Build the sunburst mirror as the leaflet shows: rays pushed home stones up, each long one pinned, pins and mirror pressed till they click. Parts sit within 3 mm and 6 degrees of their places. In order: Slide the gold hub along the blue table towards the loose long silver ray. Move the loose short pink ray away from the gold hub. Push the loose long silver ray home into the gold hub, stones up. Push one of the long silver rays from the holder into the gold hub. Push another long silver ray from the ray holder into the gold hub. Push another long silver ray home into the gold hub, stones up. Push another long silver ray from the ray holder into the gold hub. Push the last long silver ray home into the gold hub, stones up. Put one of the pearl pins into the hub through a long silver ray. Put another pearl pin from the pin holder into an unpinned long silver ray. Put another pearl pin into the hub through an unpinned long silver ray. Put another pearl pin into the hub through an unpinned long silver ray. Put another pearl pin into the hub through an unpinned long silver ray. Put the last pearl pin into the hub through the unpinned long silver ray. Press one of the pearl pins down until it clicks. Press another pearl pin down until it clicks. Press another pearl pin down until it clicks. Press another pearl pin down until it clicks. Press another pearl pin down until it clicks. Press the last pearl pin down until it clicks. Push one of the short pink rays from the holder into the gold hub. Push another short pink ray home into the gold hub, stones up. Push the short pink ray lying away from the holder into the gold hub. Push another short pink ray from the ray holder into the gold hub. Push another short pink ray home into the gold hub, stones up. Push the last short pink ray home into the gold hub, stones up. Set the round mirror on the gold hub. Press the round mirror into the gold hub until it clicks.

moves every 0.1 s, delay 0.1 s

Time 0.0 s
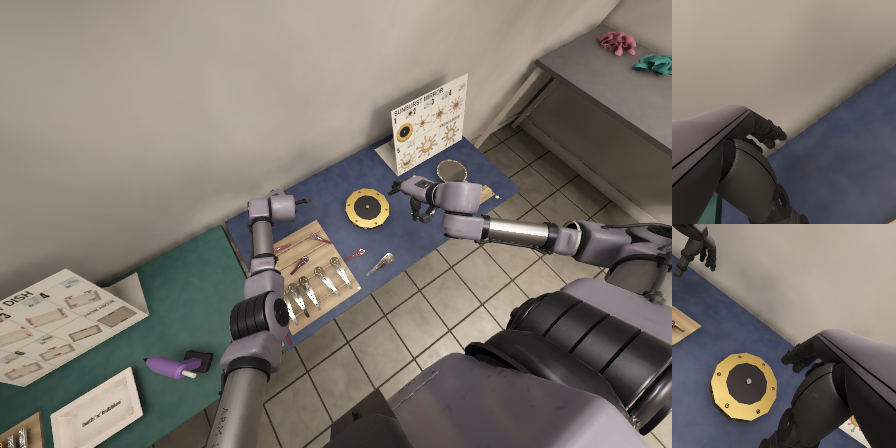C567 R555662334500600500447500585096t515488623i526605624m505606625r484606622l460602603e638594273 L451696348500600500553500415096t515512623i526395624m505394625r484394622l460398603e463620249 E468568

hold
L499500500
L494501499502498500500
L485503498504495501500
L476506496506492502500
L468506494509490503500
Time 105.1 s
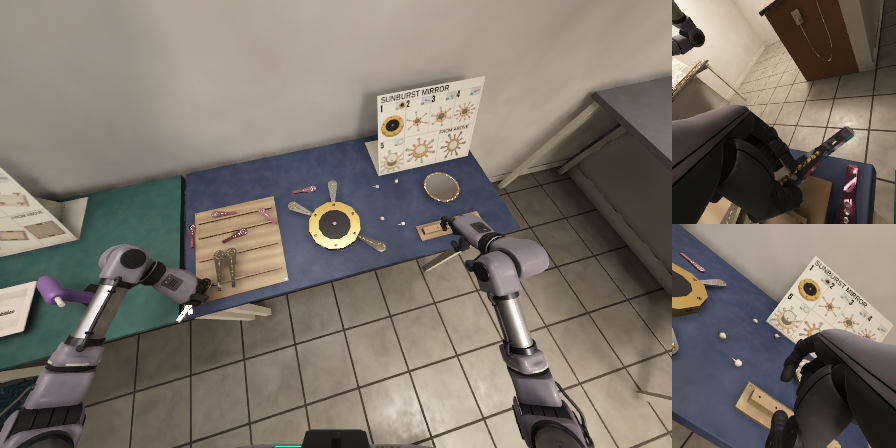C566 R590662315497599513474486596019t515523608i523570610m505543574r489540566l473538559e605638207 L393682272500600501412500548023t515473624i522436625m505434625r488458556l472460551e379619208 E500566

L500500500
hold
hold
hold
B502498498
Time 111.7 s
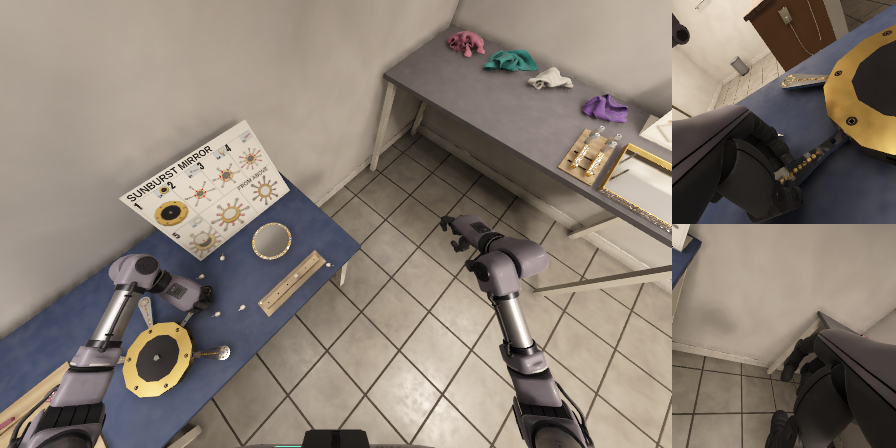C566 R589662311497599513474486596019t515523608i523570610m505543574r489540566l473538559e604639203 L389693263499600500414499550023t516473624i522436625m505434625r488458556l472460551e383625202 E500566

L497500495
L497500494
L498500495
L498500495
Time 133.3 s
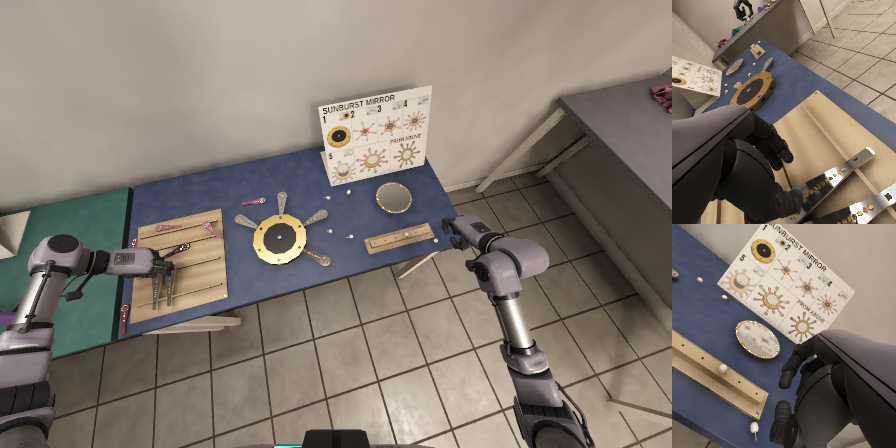C566 R586663315496599513473486595004t515533608i522560610m505543574r489540566l473538560e603640207 L359680284500600500403500475031t515476624i522431625m505430625r489460566l473462559e370610213 E500566

L503521486t500499500i500501500m500501500r500500501l500500501
L501518494t500499500l500500501
L501516498t500495499i500502500m500501500r500499499l500500499
L501511500t500501500i500499500m500500501r500499500l500500499
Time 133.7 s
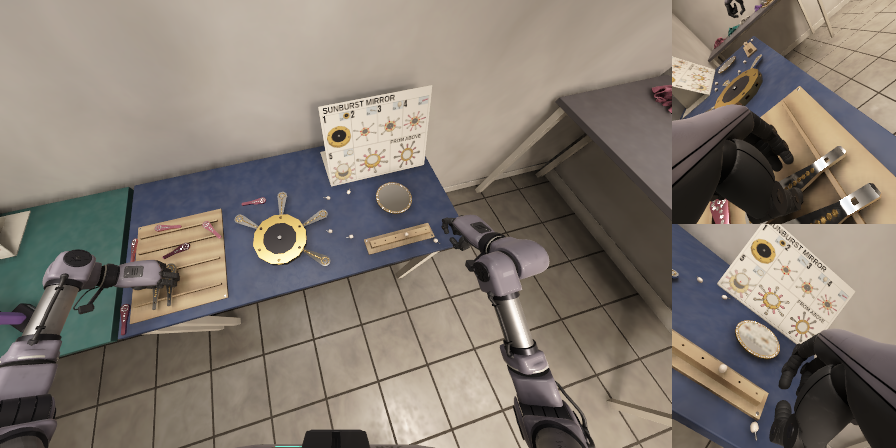C566 R586663315496599513473486595004t515533608i522560610m505543574r489540566l473538560e603640207 L360689278500600500403500475028t515474624i522432625m505431625r489460566l473462560e371613209 E500566

L500505500i500499500
Lr500500501l500500501
hold
hold
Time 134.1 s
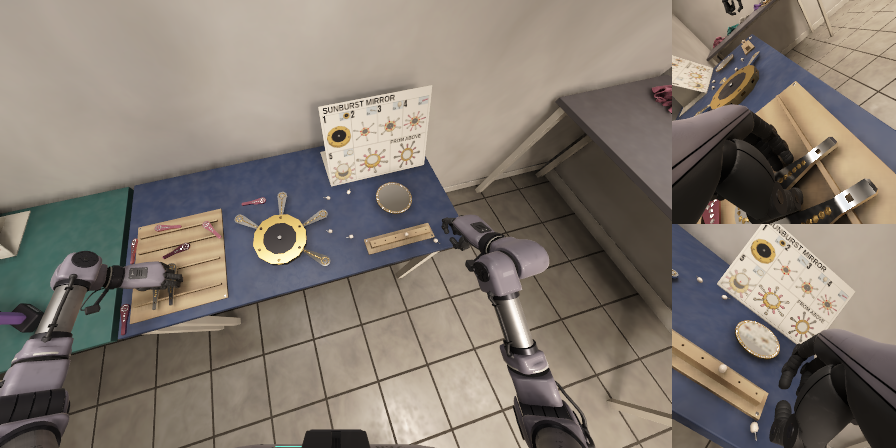C566 R586663315496599513473486595004t515533608i522560610m505543574r489540566l473538560e603640207 L360692278500600500403500475029t515475624i522431625m505431626r489460566l473462560e373615210 E500566

hold
hold
L498500500
hold
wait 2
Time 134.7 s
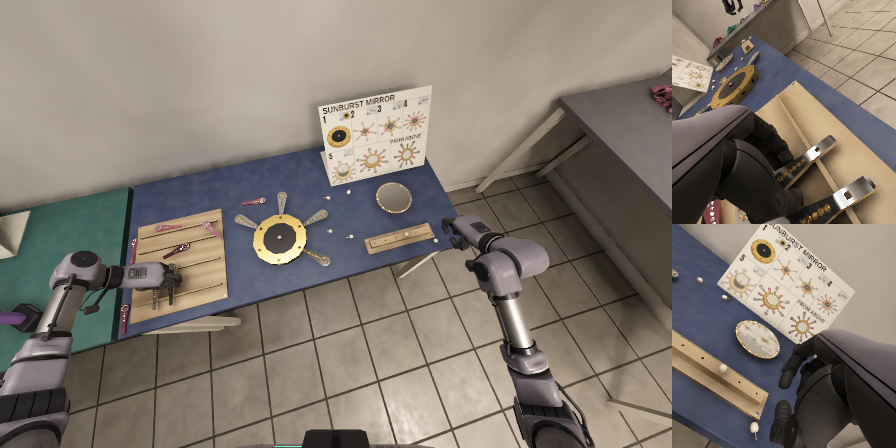C566 R586663315496599513473486595004t515533608i522560610m505543574r489540566l473538560e603640207 L360692278500600500403500475029t515475624i522431625m505431626r489460566l473462560e373615210 E500566

L501500500501499500500
hold
L501500500
hold
hold
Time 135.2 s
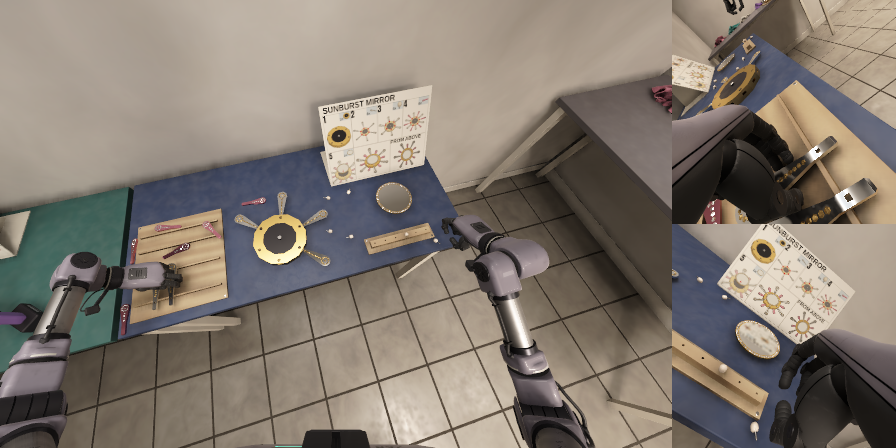C566 R586663315496599513473486595004t515533608i522560610m505543574r489540566l473538560e603640207 L360692278500600501403500474029t515475624i522431625m505431626r489460566l473462560e372615210 E500566

hold
Lt500497500i500503500m500504499
Lt500495500i500505500m500506499
Lm500505500
Lt500496500i500505500m500504500
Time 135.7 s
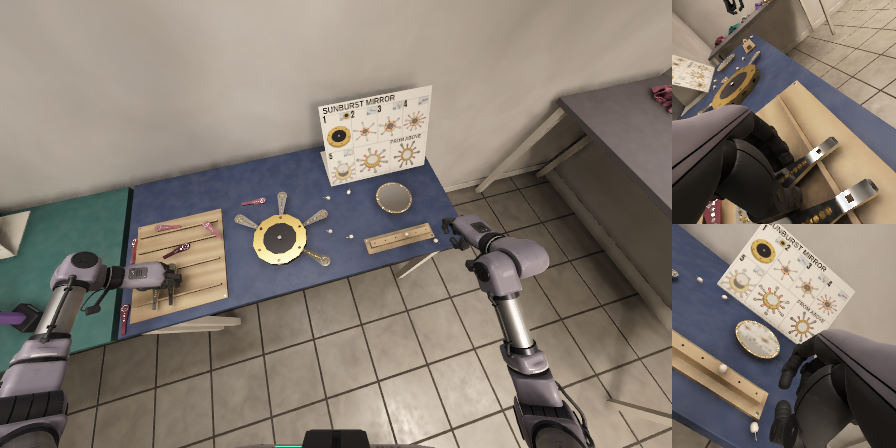C566 R586663315496599513473486595004t515533608i522560610m505543574r489540566l473538560e603640207 L360692278500600501403500474022t515472624i522435625m505435625r489460566l473462560e372615210 E500566

Lt500501500i500505500m500499500
Li500505500m500499500
Lt500498500i500501500m500502500
Lt501491498i500501499m500504499r500500498l500500498
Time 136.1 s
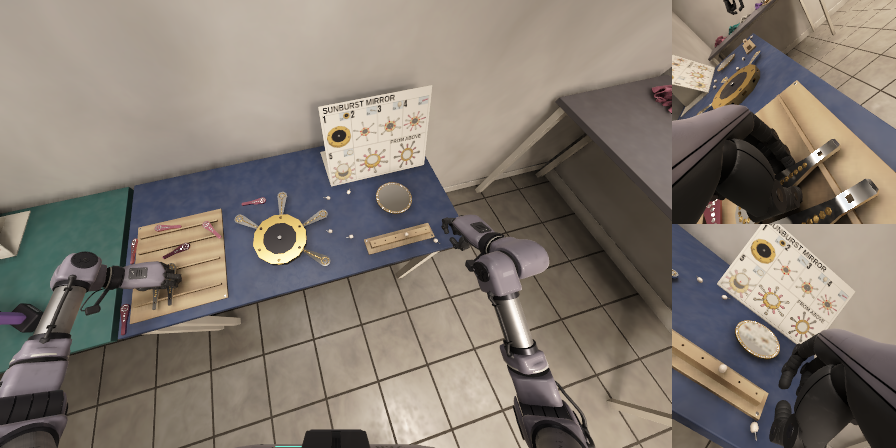C566 R586663315496599513473486595004t515533608i522560610m505543574r489540566l473538560e603640207 L360692278500600501403500474020t515473624i522439626m505435625r489460566l473462560e372615210 E500566

Lt501488497i500502498m500505498r500500497
Lt501491498i500503499l500500497
Li500505499m500505498r500500497
Lt500492498r500500497l500500498
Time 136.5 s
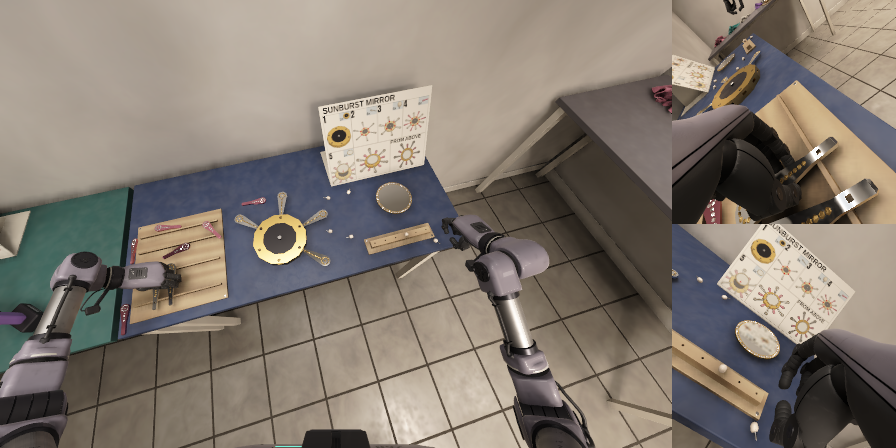C566 R586663315496599513473486595004t515533608i522560610m505543574r489540566l473538560e603640207 L360692278500600501403500474017t515470624i522438625m505437625r489459563l473462557e372615210 E500566

Ll500500498
Li500504499r500500497l500500498
hold
L500496500r500499497l500499498
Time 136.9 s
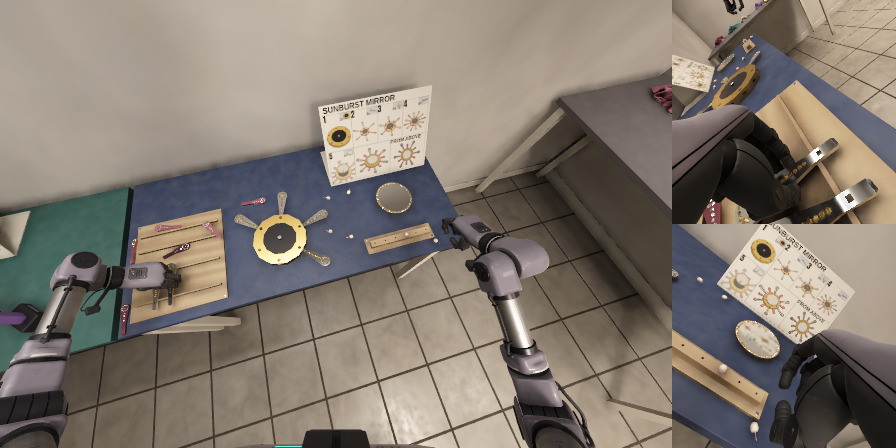C566 R586663315496599513473486595004t515533608i522560610m505543574r489540566l473538560e603640207 L360692278500600501403500474017t515470624i522439625m505437625r489459560l473462555e372615210 E500566

L500488500
L500480500
L501476501498500501500r500499498l500499498
L507479503492498502500
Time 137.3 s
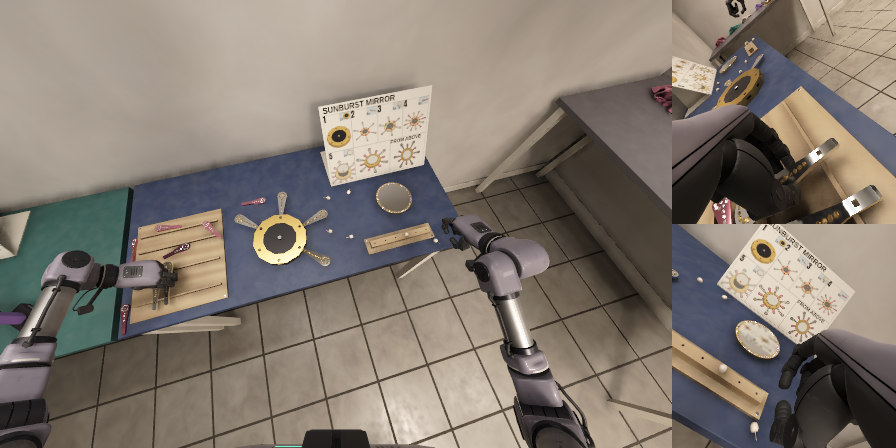C566 R586663315496599513473486595004t515533608i522560610m505543574r489540566l473538560e603640207 L360686278500600500403500474017t515470624i522439625m505437625r488458557l473461553e370611208 E500566

L516488509483495504500
L525494515476490508500
L530493521474484514500
L532491522477478518500
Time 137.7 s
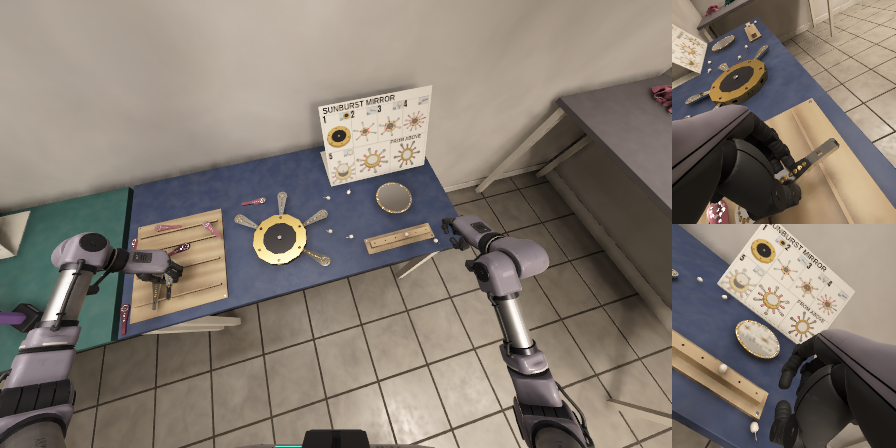C566 R586663315496599513473486595004t515533608i522560610m505543574r489540566l473538560e603640207 L367681281492596473408483466017t515470624i522439625m505437625r488458556l472461551e373616213 E500566

L534492520482473520500
L535496514488470521500
L537500510494467520500
L536501506500466518500
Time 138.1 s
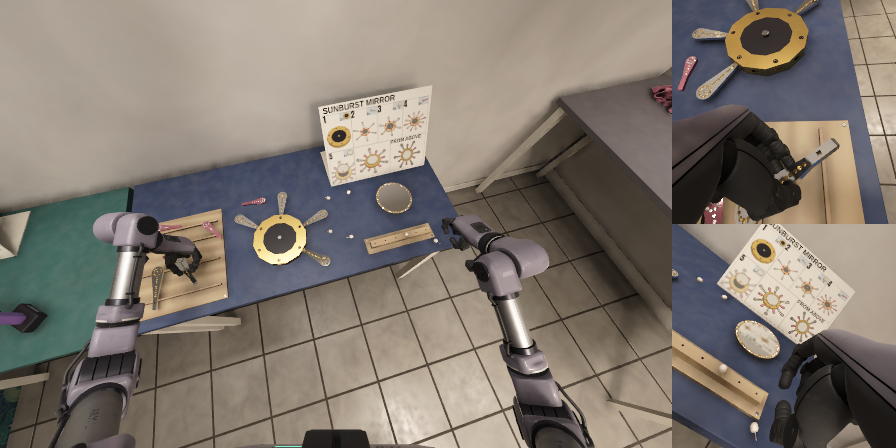C566 R586663315496599513473486595004t515533608i522560610m505543574r489540566l473538560e603640207 L382677288484582445439448440017t515470624i522439625m505437625r488458556l472461551e389630224 E500566

L533499505503466517500
L530498508507465515500
L528500510511466513500
L526504510515467511500
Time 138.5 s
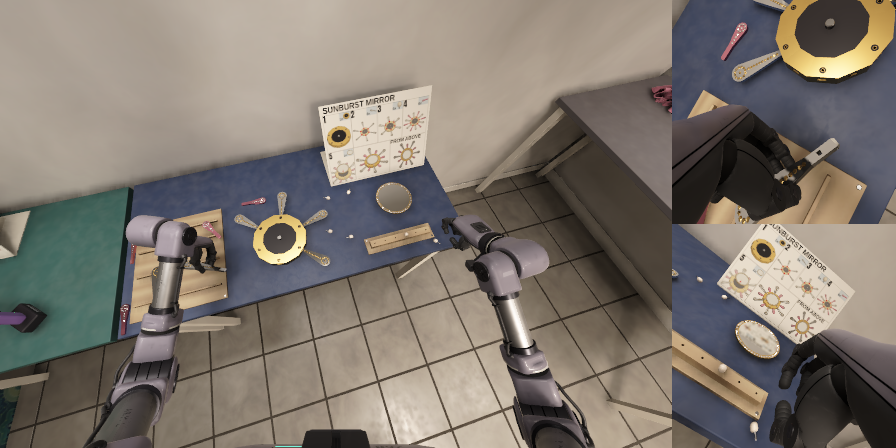C566 R586663315496599513473486595004t515533608i522560610m505543574r489540566l473538560e603640207 L396677292494583445490445417017t515470624i522439625m505437625r488458556l472461551e402641221 E500566

L526509511519468509500
L524512509524470508500
L522513505528474507500
L518510500526480505500
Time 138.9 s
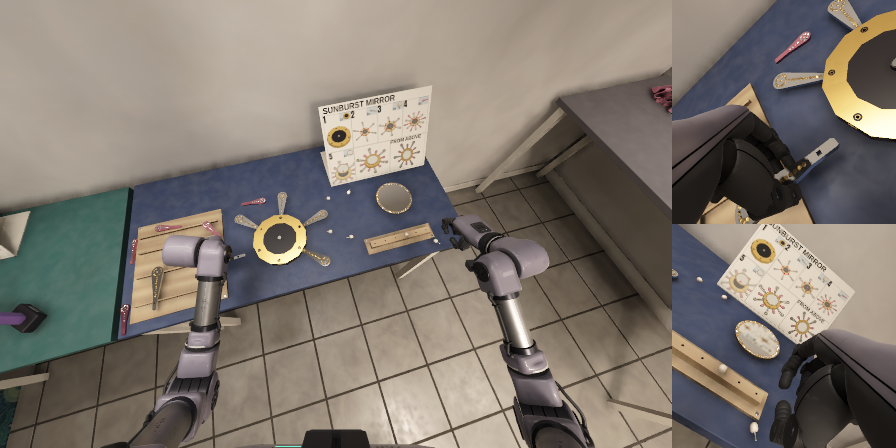C566 R586663315496599513473486595004t515533608i522560610m505543574r489540566l473538560e603640207 L408681297503596474538475411017t515470624i522439625m505437625r488458556l472461551e422650213 E500566

L513505498520487503500
L507502499513493502500
L503501499506497501500
hold
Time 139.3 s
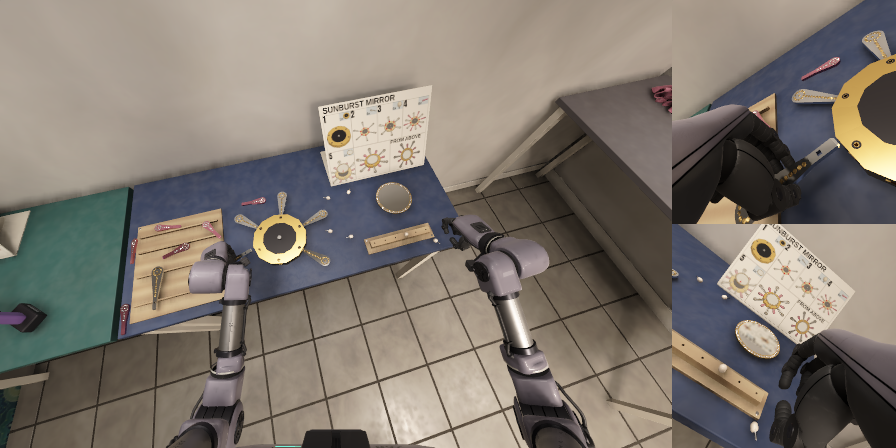C566 R586663314496599513473486595004t515533608i522560610m505543574r489540566l473538560e603640207 L413683298501600500554499416017t515470624i522439625m505437625r488458556l472461551e437653199 E500566

hold
hold
L499506500500501501500
L499512500
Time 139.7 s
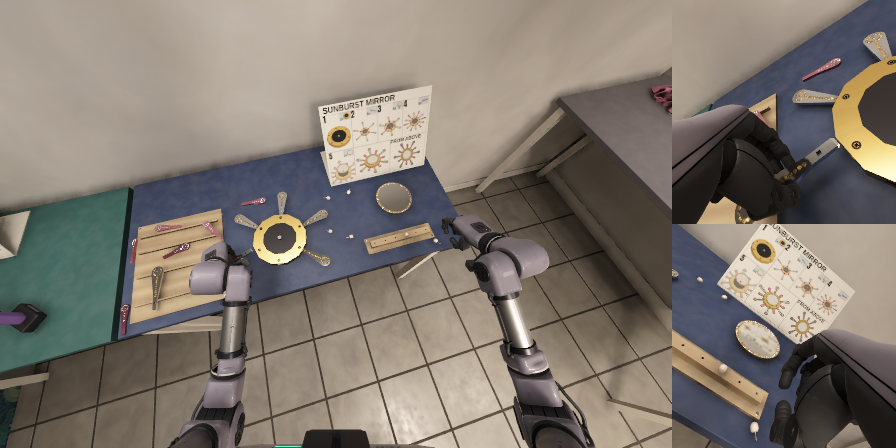C566 R586663315496599513473486595004t515533608i522560610m505543574r489540566l473538560e603640207 L413684298500600500554500416017t515470624i522439625m505437625r488458556l472461551e437653198 E500566

L499516500499501501500
L499520501499501501500
L500517501
L501513500500501500500t502492498m500504499r500499500l500499499
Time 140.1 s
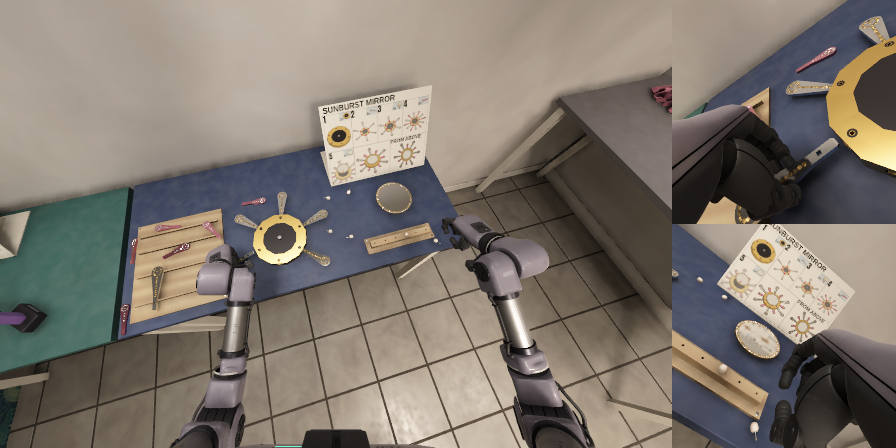C566 R586663315496599513473486595004t515533608i522560610m505543574r489540566l473538560e603640207 L412691298499600499553500415017t515470624i522439625m505437625r488458556l472461551e438653198 E500566

L501507500
hold
hold
hold
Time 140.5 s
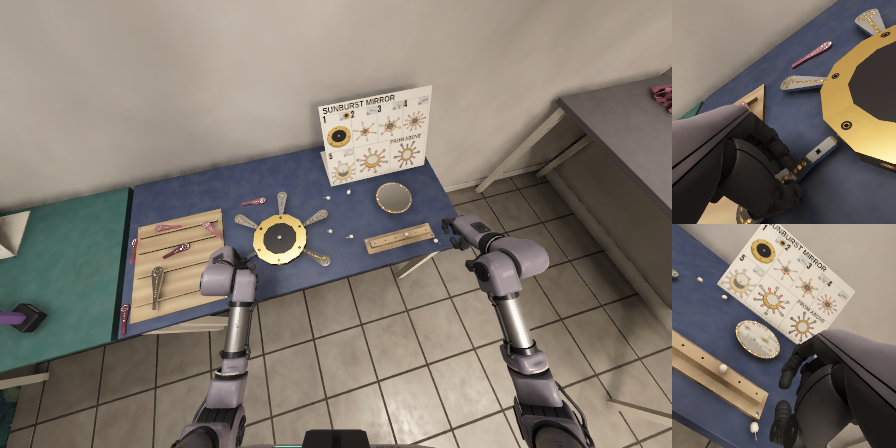C566 R586663315496599513473486595004t515533608i522560610m505543574r489540566l473538560e603640207 L412694298499600499552500415017t516470624i522439625m505437625r488457556l472460550e438653197 E500566

L500499501500501501500
L501499502500502501500
hold
hold
L500500500500500501500
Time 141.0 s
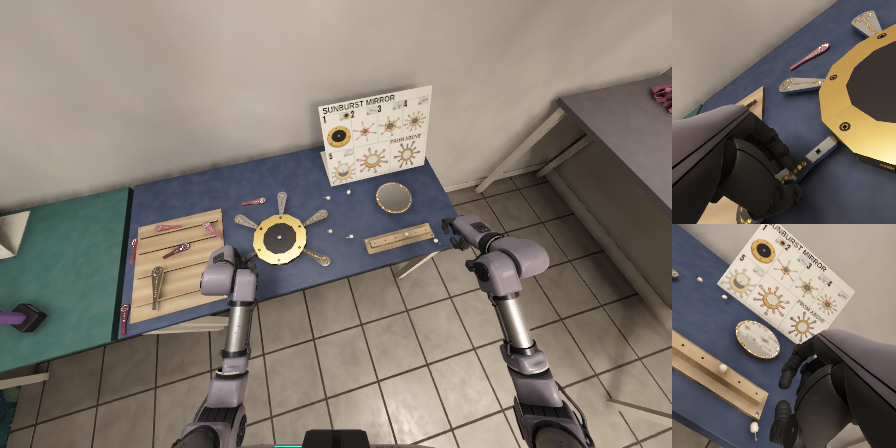C566 R586663315496599513473486595004t515533608i522560610m505543574r489540566l473538560e603640207 L413694298498600499551500414017t516470624i522439625m505437625r488457556l472460550e438653198 E500566

hold
L501500500t500492498
hold
L501501500500500499500
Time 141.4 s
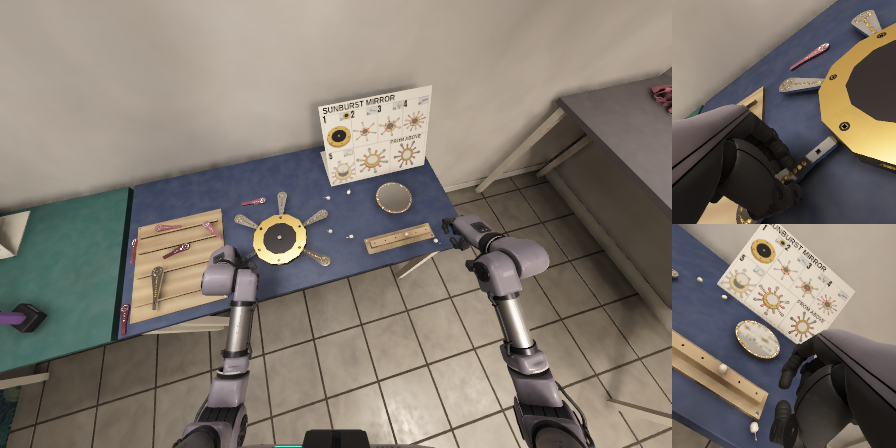C566 R586663315496599513473486595004t515533608i522560610m505543574r489540566l473538560e603640207 L413694298497600499551501414017t516470624i522439625m505437625r488457556l472460550e439653198 E500566

hold
hold
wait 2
L501500501
L503500501500501500500
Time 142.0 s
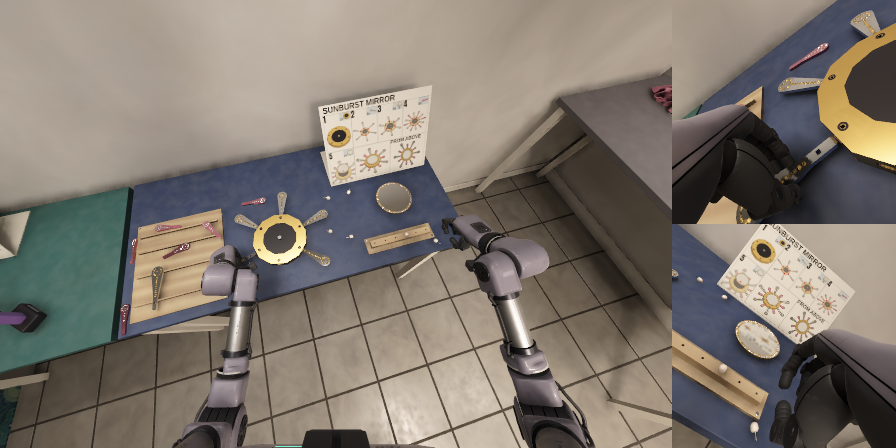C566 R586663315496599513473486595004t515533608i522560610m505543574r489540566l473538560e603640207 L413694298498600499551500414017t515470624i522439625m505437625r488457556l472460550e439653198 E500566

L503499502
L503499502
L503500503
L504500503
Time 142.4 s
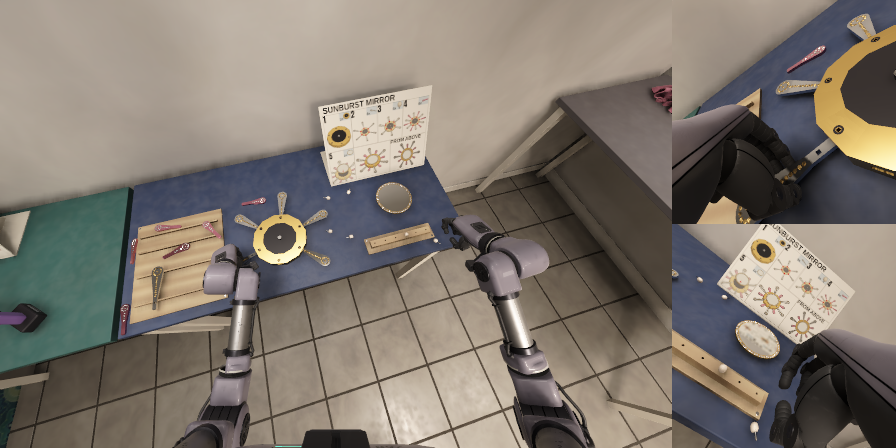C566 R586663315496599513473486595004t515533608i522560610m505543574r489540566l473538560e603640207 L414694299498600499550500414017t515470624i522439625m505437625r488457556l472460550e440653198 E500566

L505500503
L505500503
L505500503
L504500503
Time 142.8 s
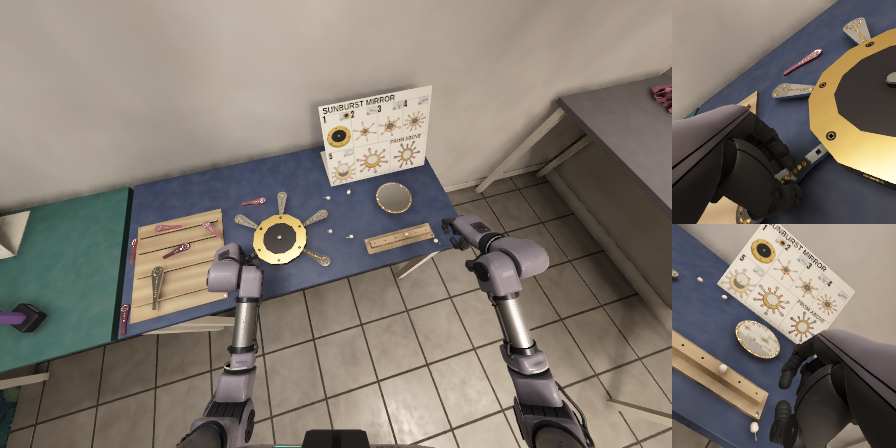C566 R586663315496599513473486595004t515533608i522560610m505543574r489540566l473538560e603640207 L416694301498600499550500413017t516470624i522439625m505437625r488457556l472460550e443653200 E500566

L505500503
L505500503
L505500503
L504500503
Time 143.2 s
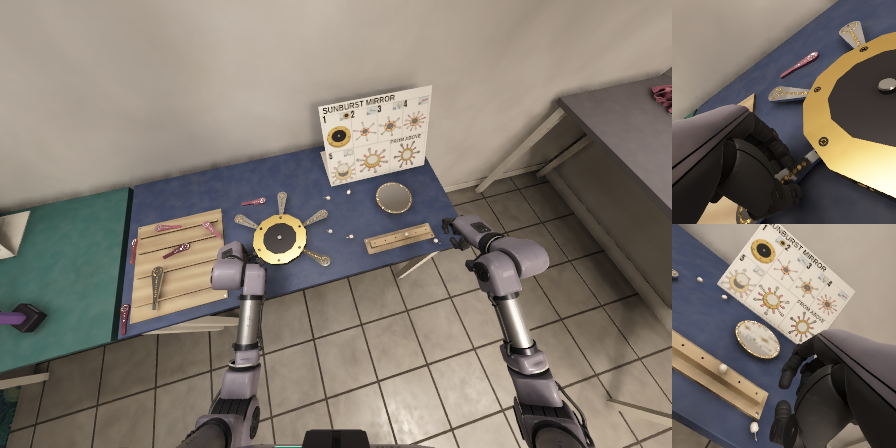C566 R586663315496599513473486595004t515533608i522560610m505543574r489540566l473538560e603640207 L418694302498600499550500414017t516470624i522439625m505437625r488457556l472460550e445654201 E500566

L504500503
L505500503
L505500503
L503500502
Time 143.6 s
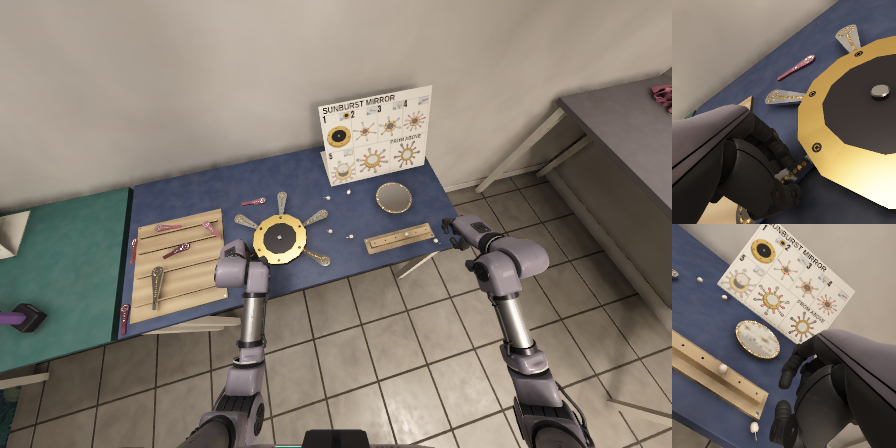C566 R586663315496599513473486595004t515533608i522560610m505543574r489540566l473538560e603640207 L420694304498600499550500414017t516470624i522439625m505437625r488457556l472460550e447654203 E500566

L501500501
L500500500
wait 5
Lt500495499i500503499m500503499
Lt500499500i500501500m500501500
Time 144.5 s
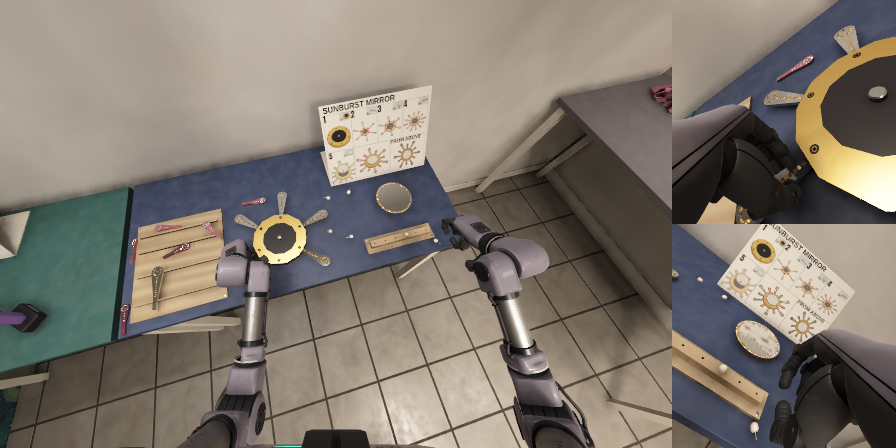C566 R586663315496599513473486595004t515533608i522560610m505543574r489540566l473538560e603640207 L421694304498600499550500414017t515470624i522439625m505437625r488457556l472460550e448653203 E500566

Lt500501500i500499500m500499500
hold
Lt500501500i500499500m500499500
Li500499500m500498500
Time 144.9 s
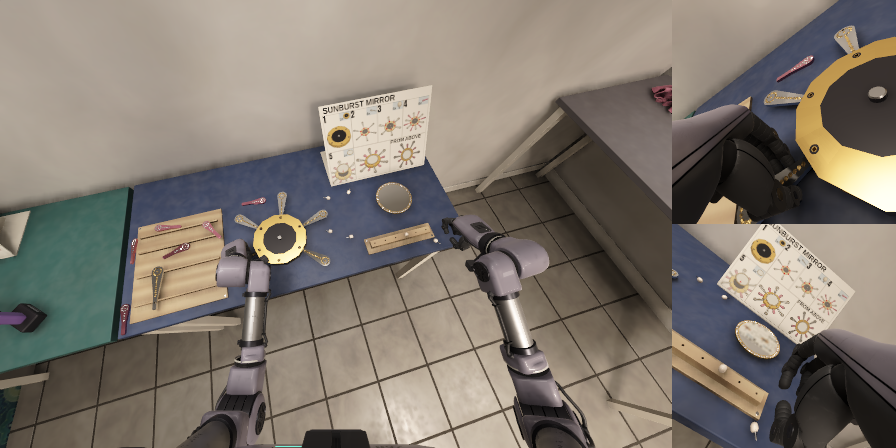C566 R586663315496599513473486595004t515533608i522560610m505543574r489540566l473538560e603640207 L421694304498600499550500414020t515472624i522437626m505436626r488457556l472460550e448653203 E500566

Lt500504500i500496500m500496500
hold
Lt500502500i500495500m500497500r500502504l500502504
Lr500501505l500501504
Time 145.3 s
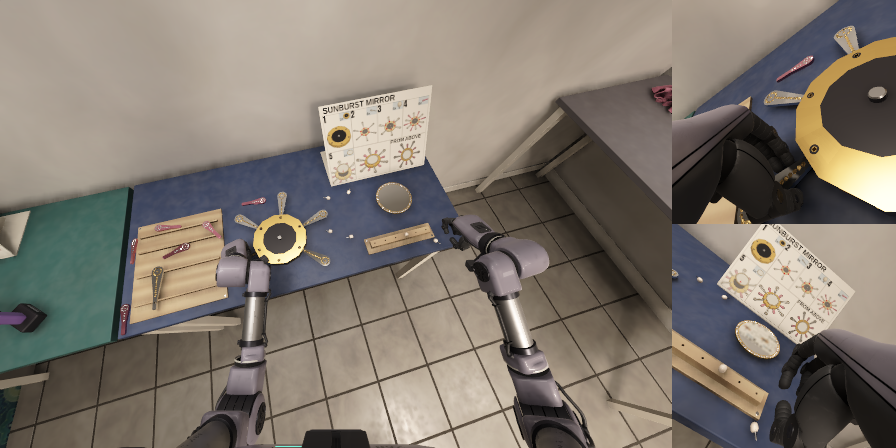C566 R586663315496599513473486595004t515533608i522560610m505543574r489540566l473538560e603640207 L421694304498600499550500413027t515475624i522434626m505432626r488457556l472460550e448653203 E500566

L500498500r500501505l500501505
L500493500r500501505l500501505
L500486500r500501505
L500478501r500501504l500501503
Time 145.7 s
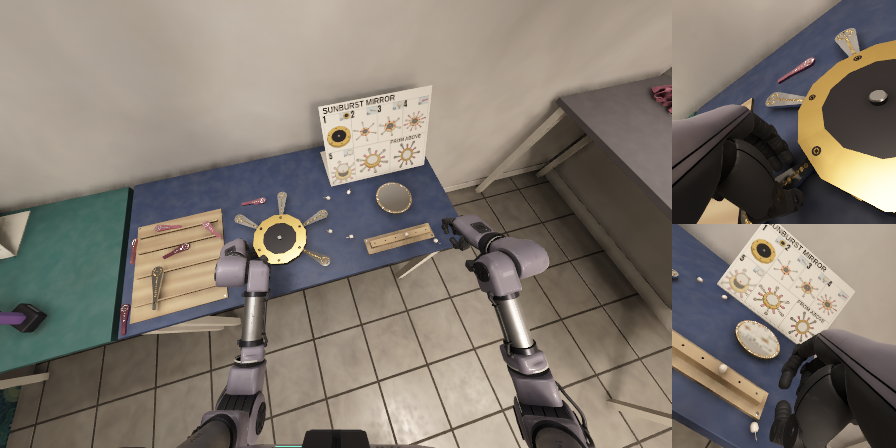C566 R586663315496599513473486595004t515533608i522560610m505543574r489540566l473538560e603640207 L421692304498600499550500413029t515475624i522431626m505431626r489459563l473462557e448653203 E500566

L500475501
L500480500
L500488499
L500495500
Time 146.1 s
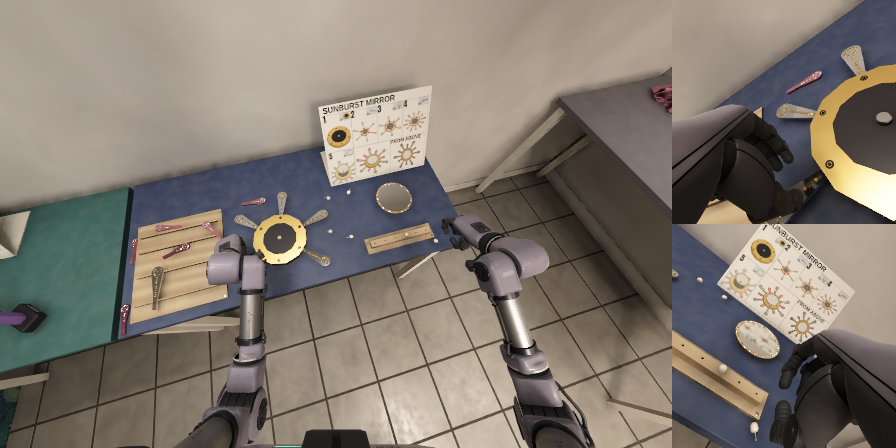C566 R586663315496599513473486595004t515533608i522560610m505543574r489540566l473538560e603640207 L421683304498600499550501414029t515475624i522431626m505431626r489460566l473462559e449653205 E500566

hold
L500500500
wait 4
L501500500
hold
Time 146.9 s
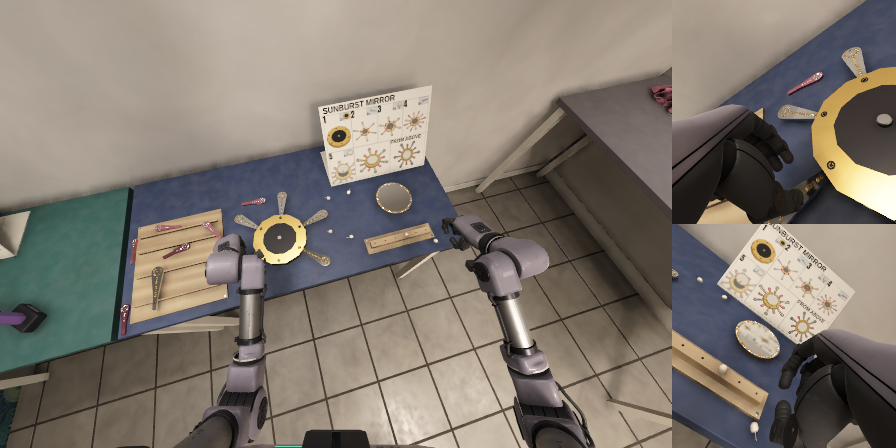C566 R586663315496599513473486595004t515533608i522560610m505543574r489540566l473538560e603640207 L421682304498600499550500413029t515475624i522431626m505431626r489460566l473462559e449653206 E500566

hold
hold
L492500498500506500500t500502500i500498500m500498500
L482499496500512500500t500505500i500496500m500496500
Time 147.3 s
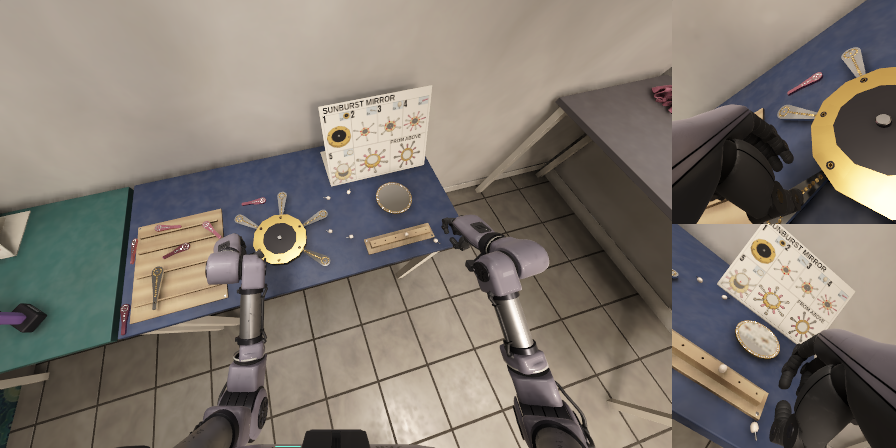C566 R586663315496599513473486595004t515533608i522560610m505543574r489540566l473538560e603640207 L421682304498600499549500413029t515475624i522431626m505431626r489460566l473462559e449653206 E500566

L470498493500519500500
L464497491500526500500
L460496489500529500500
L461496490500529499500
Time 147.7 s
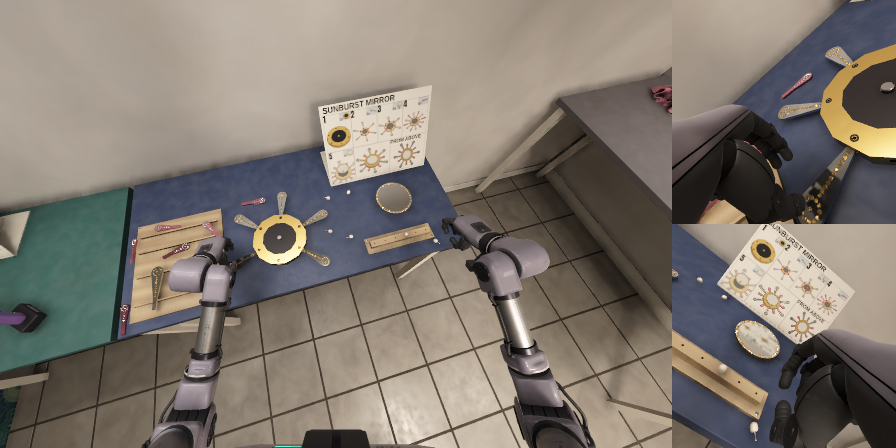C566 R586663315496599513473486595004t515533608i522560610m505543574r489540566l473538560e603639207 L407681300497600500519500402037t515480624i523427626m505427626r489460566l473462559e423651198 E500566

L461497490500529498500
L461497490500528498500
L464497490500525499500
L467497492500523499500
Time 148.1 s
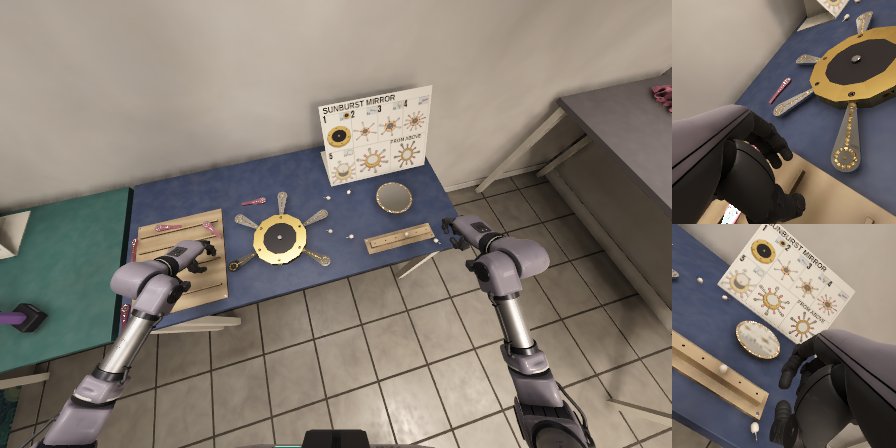C566 R586663315496599513473486595004t515533608i522560610m505543574r489540566l473538560e603639207 L391680296498600500476500403038t515480624i523427626m505427626r489460566l473462559e382626191 E500566

L470498493500521499500
L472498494500519499500
L475498493500518500500
L476498494500518500500
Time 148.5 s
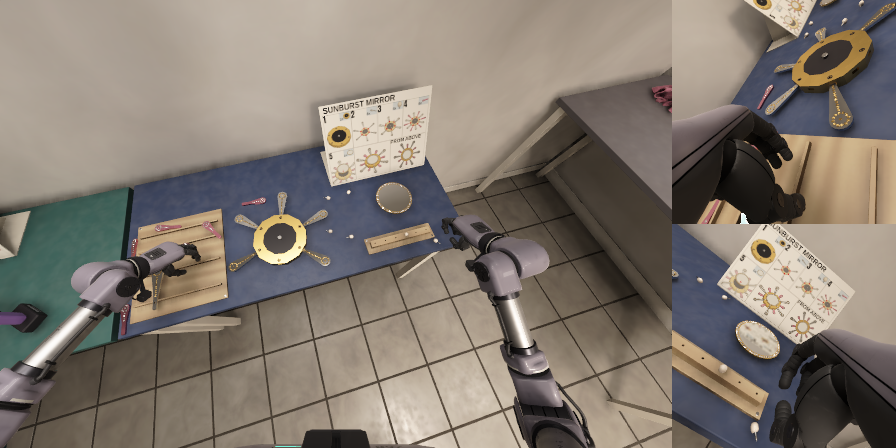C566 R586663315496599513473486595004t515533608i522560610m505543574r489540566l473538560e603639207 L378679292499600501447500415038t515480624i523427626m505427626r489460566l473462559e366602196 E500566

L475498494499518499500
L473497493499520499500
L469497492500524500500
L465497491500526500500
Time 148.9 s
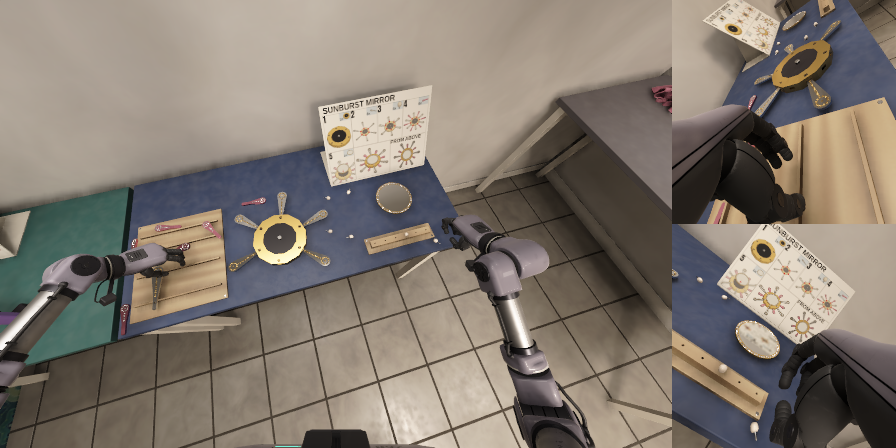C566 R586663315496599513473486595004t515533608i522560610m505543574r489540566l473538560e603640207 L366678289499600501425500434038t515480624i523427626m505427626r489460566l473462559e364598202 E500566

L463497491499527500500
L464498491499527500500
L472499492499522500500
L481500494498516501500
